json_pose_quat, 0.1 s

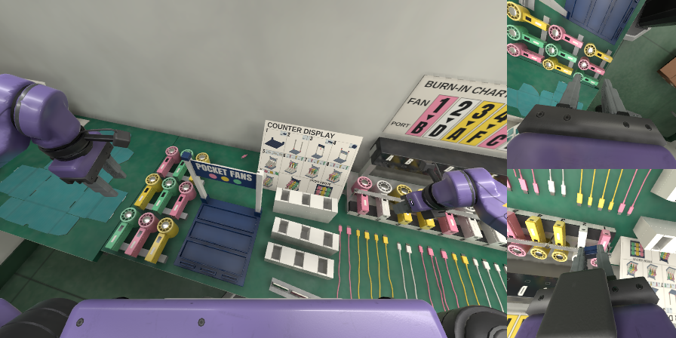R 373 -466 200, 21 -5 -98, -11 99 -7, 22. L 359 328 374, 0 0 -100, -100 0 0, 40. Base. Head 0 54. Camera 123 0 761, 58 0 -81, 0 -100 0
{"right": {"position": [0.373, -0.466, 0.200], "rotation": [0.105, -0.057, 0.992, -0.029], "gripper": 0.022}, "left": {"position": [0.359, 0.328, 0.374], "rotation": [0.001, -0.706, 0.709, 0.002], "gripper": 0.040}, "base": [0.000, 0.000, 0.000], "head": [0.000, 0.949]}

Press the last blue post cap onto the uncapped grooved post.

{"right": {"position": [0.405, -0.401, 0.228], "rotation": [0.082, -0.139, 0.987, -0.004], "gripper": 0.012}, "left": {"position": [0.360, 0.329, 0.374]}}
